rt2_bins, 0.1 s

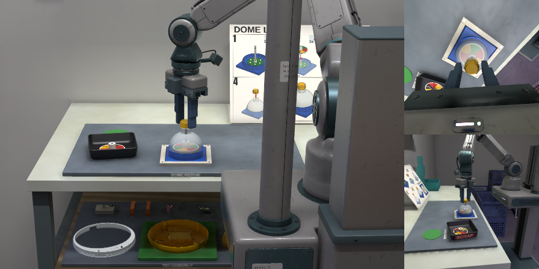R 473 281 107, 0 0 -100, -81 -58 0, 38. Base. Camera -1091 332 627, 94 -5 -33, -5 -100 1

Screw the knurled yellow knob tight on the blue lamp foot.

0 129 127 128 128 128 171 168 128 128 128
